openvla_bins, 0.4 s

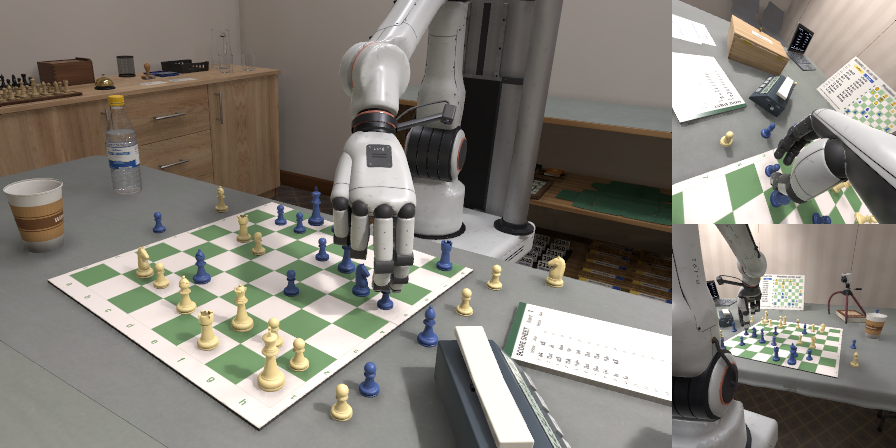R 72 68 772, -2 92 39, 0 39 -92, 23, tips 21 44 177, 34 89 178, 9 88 178, -14 57 90, -31 57 81. Base. Camera 415, 2 -92 -38

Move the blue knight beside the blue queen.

108 101 141 128 152 137 53 128 126 128 128 130 128 128 130 128 128 128 131 129 127 129 128 128 128
